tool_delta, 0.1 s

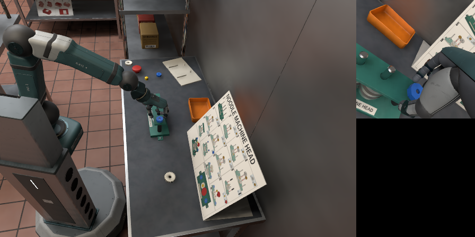R -37 777 727, 0 100 0, 100 0 5, 25, tips 15 19 124, 15 76 125, 6 43 74. Base. Camera 883, 5 73 68, 100 -7 0

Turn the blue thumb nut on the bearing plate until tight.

R489505500500500502495t500503500i500496500m500500500 B500500500
